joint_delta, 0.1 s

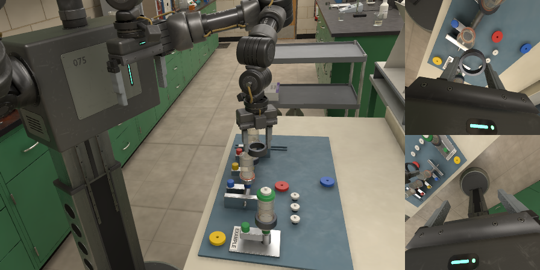R joints 135 8 -85 124 -69 42 -144, 315 -32 494, 0 0 -100, 0 -100 0, 110. L joints 104 42 -115 128 -71 -2 131, 420 276 228, 1 -1 -100, 68 74 0, 58. Torso joints 844. Camera 873 -485 738, -58 67 -46, 78 62 -9

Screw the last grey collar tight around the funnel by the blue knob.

R501499499498499501498500 L519517489566501500675488 T499
